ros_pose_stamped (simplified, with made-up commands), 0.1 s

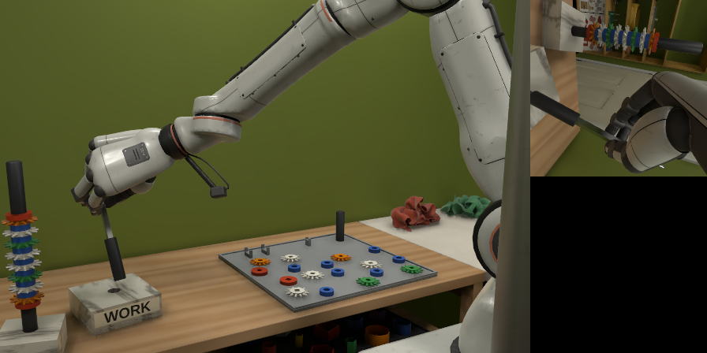R 639 446 215, 82 20 -54, -26 97 -3, 4, tips 22 53 176, 33 78 179, 10 78 178, -14 61 80, -31 59 73. Base. Camera -384 588 448, 89 -42 -19, -43 -90 -1
pose: {position: {x: 0.6391, y: 0.4462, z: 0.2151}, orientation: {x: -0.120, y: 0.869, z: 0.050, w: 0.477}}
gripper: {position: 0.0036}
thumb: {thumb_x: 0.0220, thumb_y: 0.0532, thumb_z: 0.1761}
index: {index_x: 0.0328, index_y: 0.0782, index_z: 0.1786}
middle: {middle_x: 0.0096, middle_y: 0.0779, middle_z: 0.1777}
ring: {ring_x: -0.0143, ring_y: 0.0612, ring_z: 0.0798}
little: {little_x: -0.0311, little_y: 0.0594, little_z: 0.0725}
base: {forward: 0.0000, left: 0.0000, turn_left: 0.000}

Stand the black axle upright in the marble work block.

pose: {position: {x: 0.6413, y: 0.4499, z: 0.2095}, orientation: {x: -0.113, y: 0.862, z: 0.053, w: 0.491}}
gripper: {position: 0.0000}
thumb: {thumb_x: 0.0246, thumb_y: 0.0782, thumb_z: 0.1665}
index: {index_x: 0.0304, index_y: 0.0633, index_z: 0.1730}
middle: {middle_x: 0.0085, middle_y: 0.0669, middle_z: 0.1726}
ring: {ring_x: -0.0145, ring_y: 0.0617, ring_z: 0.0795}
little: {little_x: -0.0303, little_y: 0.0589, little_z: 0.0730}
base: {forward: 0.0002, left: -0.0002, turn_left: 0.000}
